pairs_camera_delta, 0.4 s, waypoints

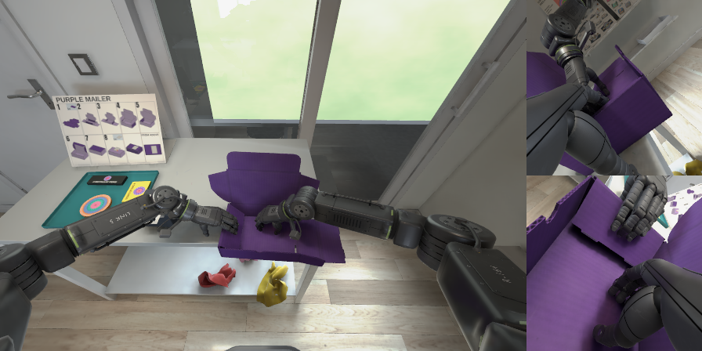R 18 183 667, 0 71 71, -95 -23 23, 39, tips 13 14 104, 18 66 105, 4 65 105, -10 66 102, -24 68 92. L -135 182 634, 27 69 67, -96 17 21, 81, tips 13 11 103, 18 -87 105, 4 -87 106, -11 -91 102, -23 -88 86. Base. Head 0 45. Camera 1416, 0 -71 -71

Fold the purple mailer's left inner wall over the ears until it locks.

R: position x=+4 y=+10 z=+8 rotation rx=-0.6 ry=+0.5 rz=-0.5 grip=+5 thumb thumb_x=-1 thumb_y=-5 thumb_z=+1 index index_x=-1 index_y=+2 index_z=+0 middle middle_x=+0 middle_y=-3 middle_z=+1 ring ring_x=+0 ring_y=+0 ring_z=+0 | L: position x=-1 y=+7 z=+7 rotation rx=+0.0 ry=-2.5 rz=+2.7 thumb thumb_x=+0 thumb_y=-1 thumb_z=+0 index index_x=+0 index_y=-1 index_z=+0 middle middle_x=-1 middle_y=+3 middle_z=+1 ring ring_x=+0 ring_y=+0 ring_z=+0 little little_x=+0 little_y=+0 little_z=+0 | base forward=+0 left=+0 turn_left=+0.0 | head pan=+0.0 tilt=-0.1
